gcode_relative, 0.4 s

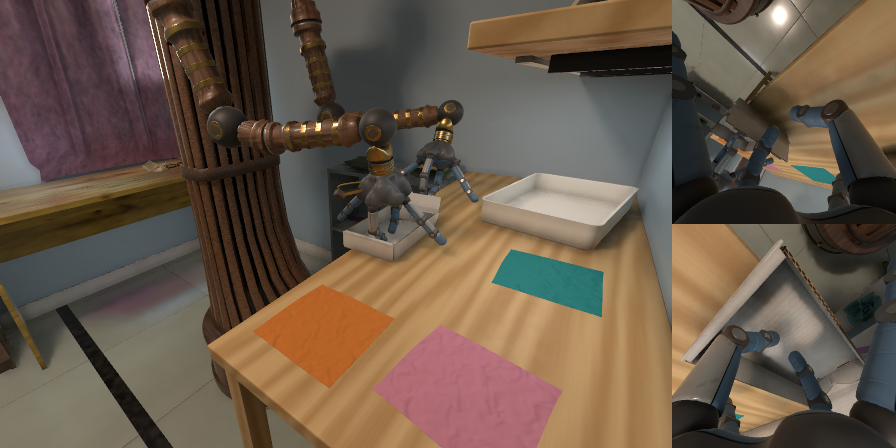R 608 0 825, -1 21 -98, -9 97 21, 26, tips 0 -22 179, 146 0 157, 0 24 179, -145 0 159. L 588 261 854, 3 -51 -86, -5 86 -51, 30, tips 0 25 179, 146 0 157, 0 -24 179, -145 0 159. Base. Camera 1010 -642 1178, -62 68 -40, 75 66 -4

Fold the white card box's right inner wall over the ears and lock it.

T1 G91 G1 X0.0 Y0.0 Z0.0 A0.0 B0.0 C0.0 S41.1
T1 M100 (thumb) 0.0 -0.9 -1.3
T2 G91 G1 X-2.0 Y-16.5 Z2.5 A0.4 B0.2 C0.0 S30.0
